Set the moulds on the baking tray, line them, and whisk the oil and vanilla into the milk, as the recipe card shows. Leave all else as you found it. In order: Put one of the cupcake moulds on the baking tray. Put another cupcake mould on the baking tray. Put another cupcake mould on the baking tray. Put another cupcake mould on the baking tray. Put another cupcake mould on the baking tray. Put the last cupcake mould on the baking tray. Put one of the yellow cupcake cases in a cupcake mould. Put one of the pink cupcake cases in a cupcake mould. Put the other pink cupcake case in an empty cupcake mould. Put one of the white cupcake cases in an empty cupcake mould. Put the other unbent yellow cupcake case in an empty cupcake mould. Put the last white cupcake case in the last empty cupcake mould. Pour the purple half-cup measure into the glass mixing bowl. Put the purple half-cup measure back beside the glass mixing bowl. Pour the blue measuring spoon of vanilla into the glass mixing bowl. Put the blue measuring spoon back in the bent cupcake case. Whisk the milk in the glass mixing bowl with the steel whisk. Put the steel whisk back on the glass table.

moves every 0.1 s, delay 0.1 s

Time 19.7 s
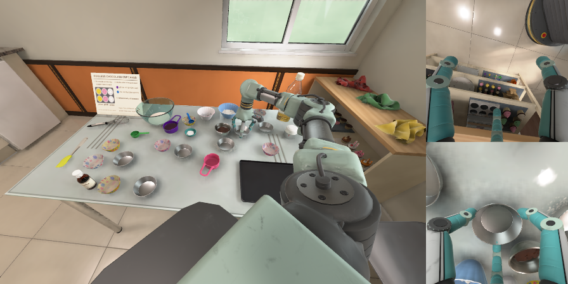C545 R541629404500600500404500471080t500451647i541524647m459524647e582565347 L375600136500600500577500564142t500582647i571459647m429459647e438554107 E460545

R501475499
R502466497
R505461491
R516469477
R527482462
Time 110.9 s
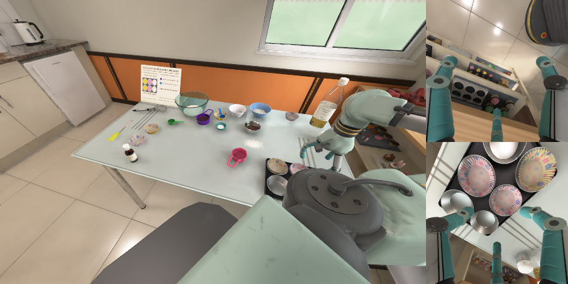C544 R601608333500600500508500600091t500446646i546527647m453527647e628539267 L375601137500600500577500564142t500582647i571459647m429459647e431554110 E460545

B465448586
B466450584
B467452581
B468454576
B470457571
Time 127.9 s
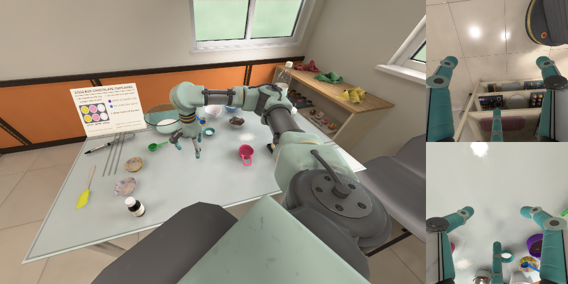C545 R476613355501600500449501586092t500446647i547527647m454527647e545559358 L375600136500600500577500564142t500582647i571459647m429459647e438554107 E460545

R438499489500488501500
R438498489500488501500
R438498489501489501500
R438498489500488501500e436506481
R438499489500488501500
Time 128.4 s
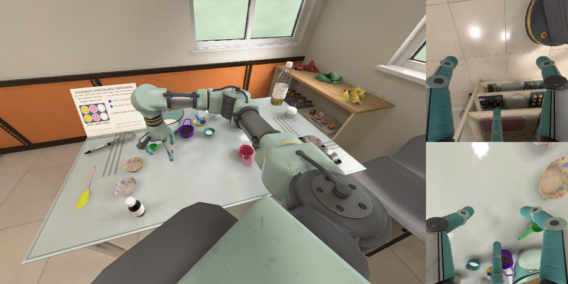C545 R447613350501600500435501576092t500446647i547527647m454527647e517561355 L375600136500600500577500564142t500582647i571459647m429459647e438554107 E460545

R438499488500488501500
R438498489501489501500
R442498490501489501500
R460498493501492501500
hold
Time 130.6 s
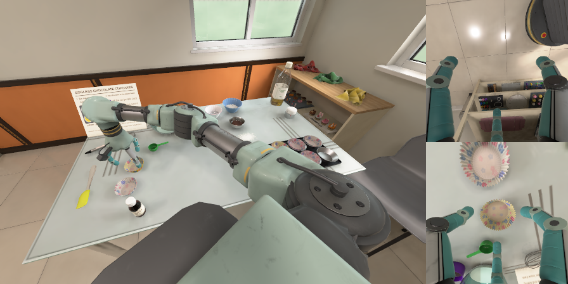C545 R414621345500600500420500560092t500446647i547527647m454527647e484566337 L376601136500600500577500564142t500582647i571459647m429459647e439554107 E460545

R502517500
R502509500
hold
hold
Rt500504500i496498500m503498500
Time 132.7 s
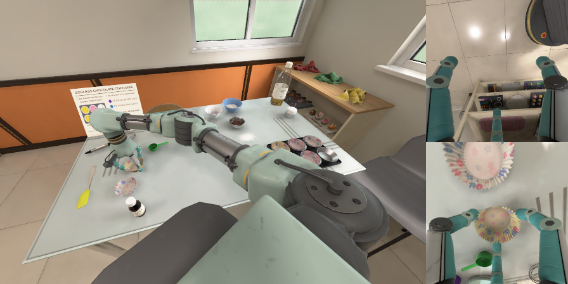C545 R414629345500600500420500560076t500455647i540523647m459523647e484571336 L376601136500600500577500564142t500582647i571459647m429459647e439554107 E460545

R502482500
R502475500
R508468502
R516465506
R533472512500501500500
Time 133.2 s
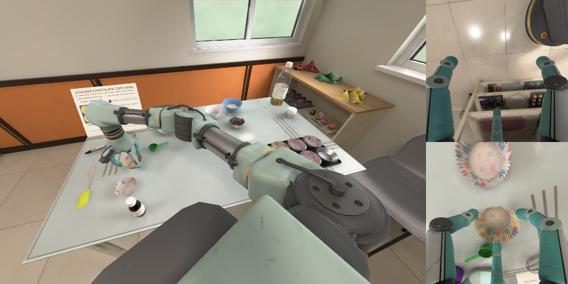C545 R414621345500600500420500560076t500455647i540523647m459523647e484566338 L376601136500600500577500564142t500582647i571459647m429459647e439554107 E460545

R548484517
R559494521500502499500e555502530
R563498521499502500500e558504528
R564498520499502500500e559503524
R566499518e560503520
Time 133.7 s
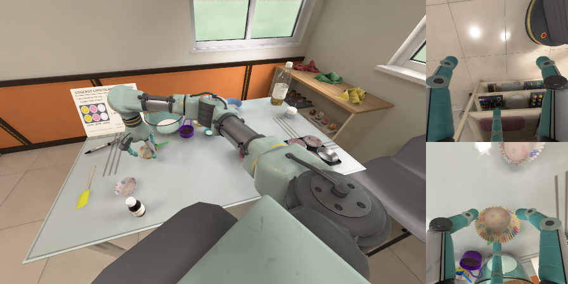C545 R434614352500600501421499561076t500455647i540523647m459523647e504563350 L376600136500600500577500564142t500582647i571459647m429459647e439554107 E460545

R566498516500502499500
R566498514
R566498512500502499500
R567498510499502500500
R567499508499502500500
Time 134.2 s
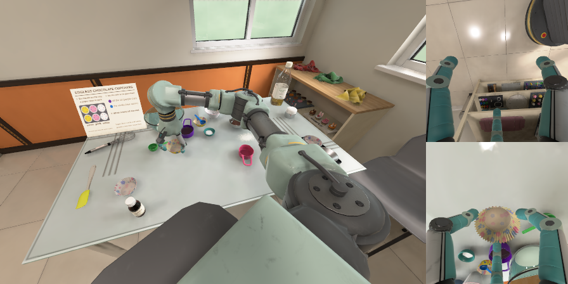C545 R462613359500600501423499563076t500455647i540523647m459523647e532563357 L376600136500600500577500564142t500582647i571459647m429459647e439554107 E460545

R567498506499503500500e565501495
R567498503
R568498502500502499500
R568498500500502499500
R568498498500503499500
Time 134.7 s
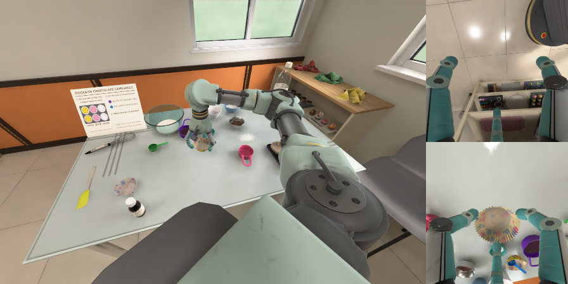C545 R492614362500600500425500566076t500455647i540523647m459523647e561563355 L375601136500600500577500564142t500582647i571459647m429459647e438554107 E460545

R567498496499503500500
R567498494499503500500
R567498493
R566498492500503500500
R566498491500503499500
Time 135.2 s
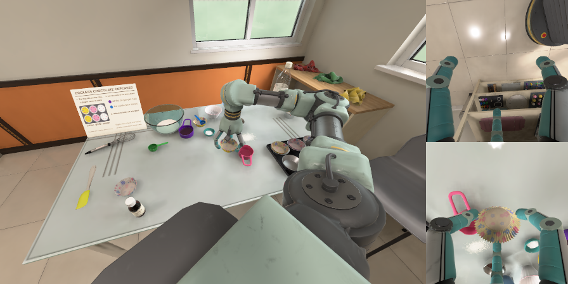C545 R522613361500600500428500569076t500455647i540523647m459523647e589558343 L375601136500600500577500564142t500582647i571459647m429459647e438554107 E460545

R566498490500503499500
R567497489500503500500
R567498488500503500500
R567497487500503500500e537476446
R566498486499503499500e532482447
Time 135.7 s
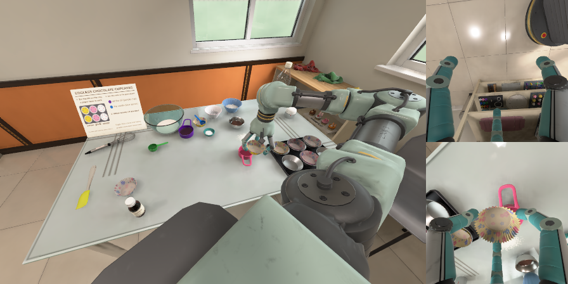C545 R551613357500600500431500572076t500455647i540523647m459523647e612547322 L375601137500600500577500564142t500582647i571459647m429459647e438554107 E460545

R565498486500503500500
R565498486500503500500
R565498485500503500500
R562498486500503500500e515493453
R542498490e510498467
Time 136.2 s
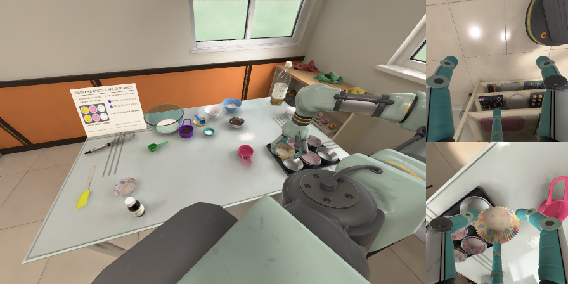C545 R580612351500600500434500575076t500455647i540523647m459523647e624539298 L375600137500600500577500564142t500582647i571459647m429459647e437554107 E460545

R521499495e505500483
Re501501497
R500499500
hold
R499501500t500502499i497498499m503498499
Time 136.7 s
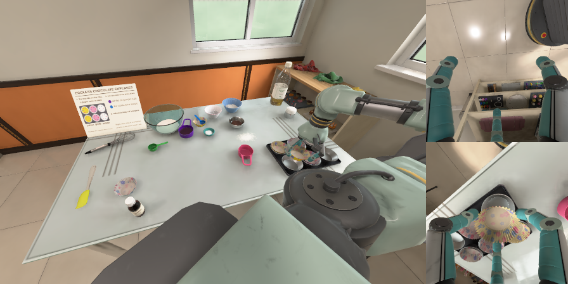C545 R591612348500600500436500576076t500455647i540523647m459523647e627539290 L375600137500600500577500564142t500582647i571459647m429459647e437554107 E460545

R500510499500500499500t500507499i491495499m509495499
R500520499t500512498i485492497m515492497
R500526499t500512498i485492497m515492497
R500526500500501500500t500508498i489494498m511494498e500512505
R500521500t500505499i492495499m508495499
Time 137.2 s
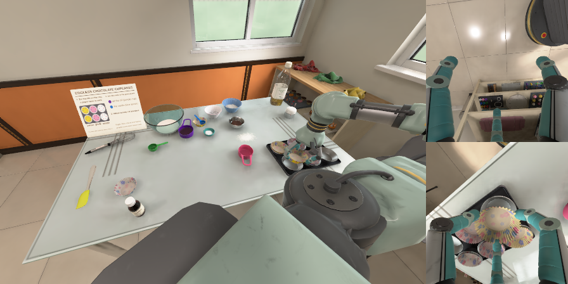C544 R591617348501600500436501576071t500457646i538522646m462522646e627540291 L375601137500600500577500564142t500582647i571459647m429459647e437554107 E460545

R500516500t500503499i495497499m505497499
R500509500t500501500i498499500m502499500
Rt500500501i500501500m500501500
Rt500499500i501501500m499501500
Rt500497500i502502500m498502500
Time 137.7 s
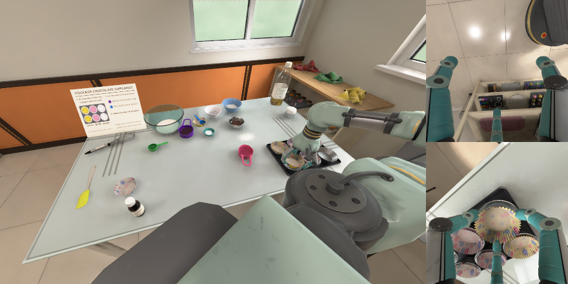C545 R591624348501600500436500577074t500456646i539522647m460523647e627543292 L375601137500600500577500564142t500582647i571459647m429459647e437554107 E460545

Rt500496500i503502500m497502500
Rt500492500i507504500m493504500
Rt500493500m494503500
hold
Rm499500500
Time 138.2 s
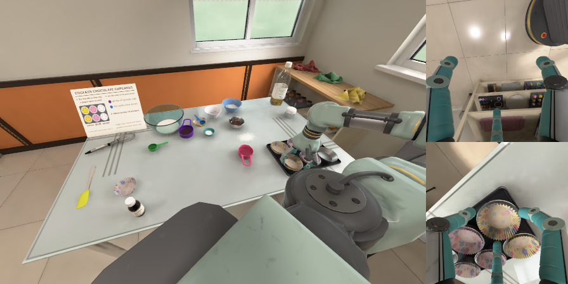C545 R591624348501600500436500577089t500448646i545526647m454527647e627543292 L375601137500600500577500564142t500582647i571459647m429459647e437554107 E460545

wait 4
R499500500
hold
hold
hold
R497482501500499500500
R491468502
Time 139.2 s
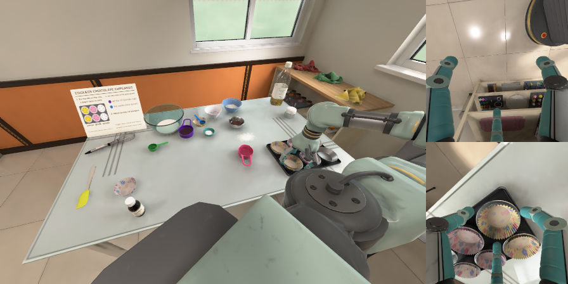C545 R591624348501600500436500577092t500447646i546527646m453527647e627543293 L375601137500600500577500564142t500582647i571459647m429459647e437554107 E460545

R476467506500498500500e495491512
R461479510500497500500e490499528
R447491514500495500500e485506542
R441497515499494500500e481510549
R437499514499494500500
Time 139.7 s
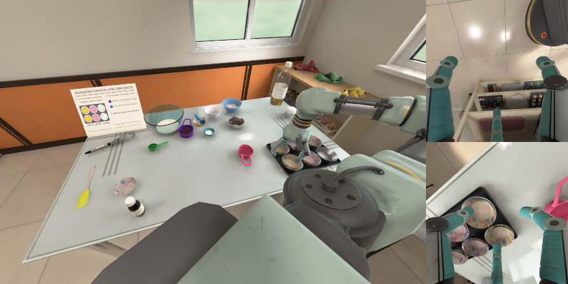C544 R576614352501600500433500574092t500446646i546527646m453527647e624541300 L375600137500600500577500564142t500582647i571459647m429459647e437554107 E460545

R436499513500494500500
R436499510500494500500
R436499508500494501500
R435499506500494501500
R436499505500494500500
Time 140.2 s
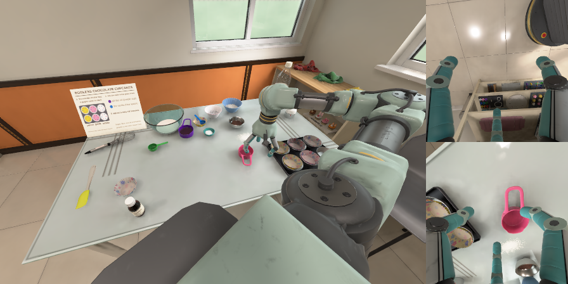C545 R548614356501600499426501567092t500446646i546527646m453527647e611548323 L375600137500600500577500564142t500582647i571459647m429459647e438554107 E460545

R436499503500494500500
R436499502501494500500
R435498499501494501500
R435498497501494501500e441512535
R436498495500495500500e441509531
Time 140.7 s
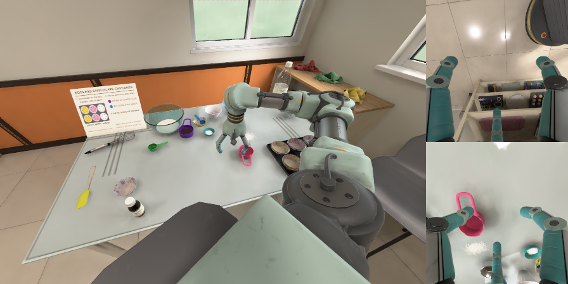C545 R519614357501600500420501560092t500446646i546527646m453527647e590559343 L375600137500600500577500564142t500582647i571459647m429459647e438554107 E460545

R437499493500495500500
R437499491500495500500
R437499489500494501500
R437498487500495501500
R438499485500495501500
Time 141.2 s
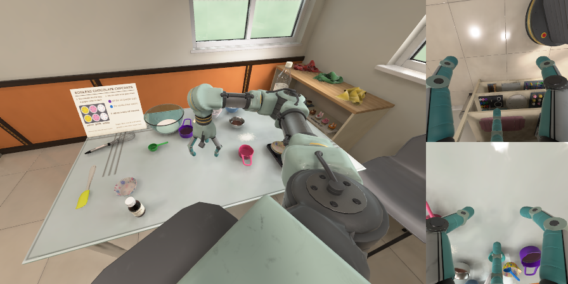C545 R490614354501600499415501553092t500446646i546527646m453527647e562562355 L375601136500600500577500564142t500582647i571459647m429459647e438554107 E460545

R438499483501495500500
R439499481501495500500e436504502
R440498479500495501500
R441498476500495501500
R442498474500495501500
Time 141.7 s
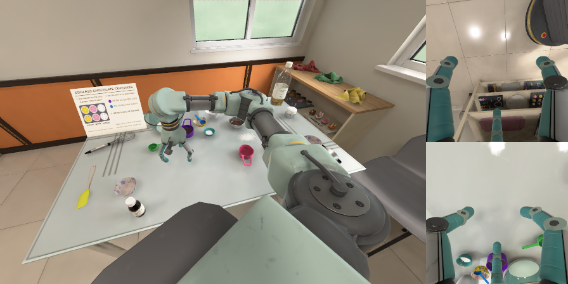C545 R463614346501600499412501547092t500446646i546527646m453527647e534563357 L375601136500600500577500564142t500582647i571459647m429459647e438554107 E460545

R443499472500496501500e440501487
R444499470500496501500e441502483
R445499469500496501500e441503479
R446498467500496501500e443501476
R447499465500496501500e444502472
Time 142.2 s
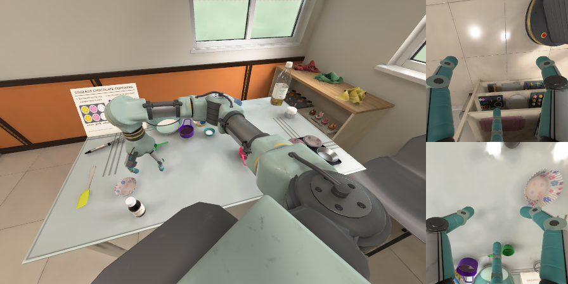C545 R437614333501600499409501541092t500446646i546527646m453527647e507563351 L376600136500600500577500564142t500582647i571459647m429459647e439554107 E460545

R448498463501496501500e444500468
R452498464501496500500e449501466
R467498475e466500475
Re483500487
hold
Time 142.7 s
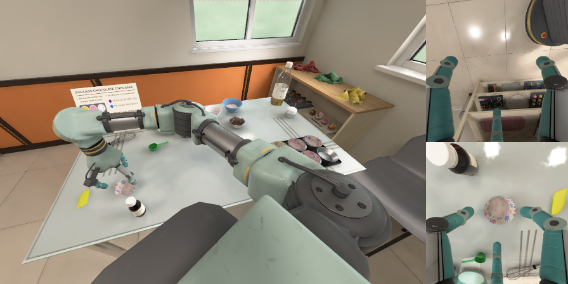C544 R417614319502600500407502536092t500446646i546527646m453527647e484563338 L376601137500600500577500564142t500582647i571459647m429459647e439554107 E460545

hold
hold
hold
hold
hold
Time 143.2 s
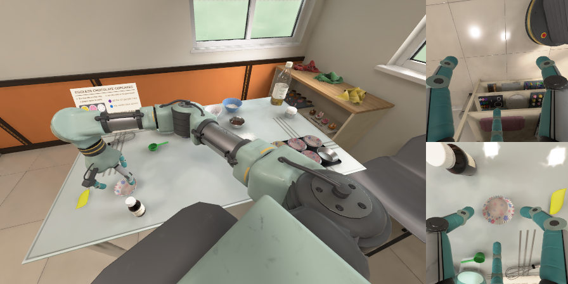C545 R416614319501600500407501536092t500446646i546527646m453527647e483563337 L376600136500600500577500564142t500582647i571459647m429459647e439553107 E460545

hold
hold
R501512498500500501500
R500525497500499502500
R501533497
R501530498
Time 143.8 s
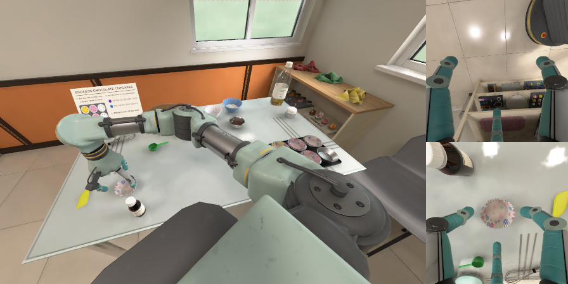C545 R416619318500600500406500535092t500446646i546527646m453527647e483566337 L376600137500600500577500564142t500582647i571459647m429459647e439554107 E460545

R501523499
R501517499
hold
R501503500
hold
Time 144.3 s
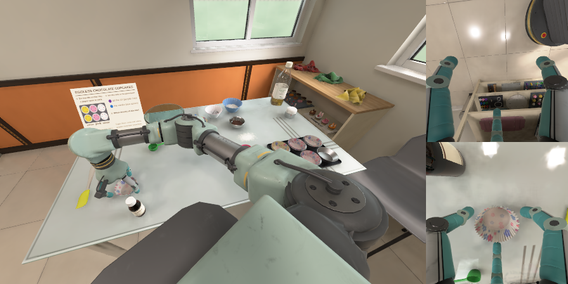C545 R416628318500600500406500535092t500446646i546527646m453527647e484573336 L376600137500600500577500564142t500582647i571459647m429459647e439554107 E460545

Rt500504500i496498500m504498500
Rt500505500i496497500m509495500
Rt500505500i496497500m504497500
Rt500505500i496497500m504497500
Rt500505500i496498500m503498500
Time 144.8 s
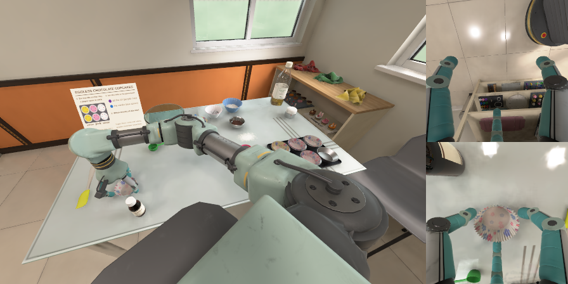C545 R416628318499600500406499535081t500452646i543524646m459524647e484574336 L376600137500600500577500564142t500582647i571459647m429459647e439554107 E460545

Rt500501500i499500500m501500500
Ri499499500m502499500
hold
Rt500501500i498499500
hold
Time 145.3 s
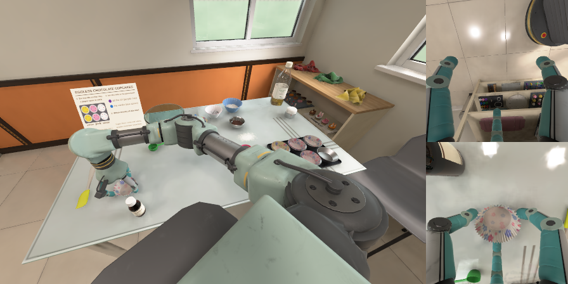C545 R416628318499600500406499535076t500454647i540523647m461523647e484573336 L376600137500600500577500564142t500582647i571459647m429459647e439554107 E460545

hold
R502495500
R502490500
R502482500
R502475500
R507467504500501500500
R516465509500502500500e510479512
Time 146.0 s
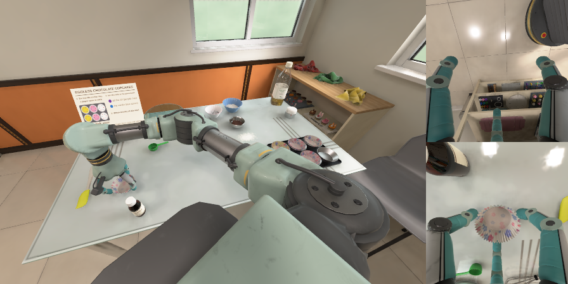C545 R416622318499600500406499535076t500454647i540523647m461523647e484570337 L376600136500600500577500564142t500582647i571459647m429459647e439554107 E460545

R531473519499504500500
R544485526499505500500
R554495532499507500500
R558498533500507500500
R560499532500508500500e558499525
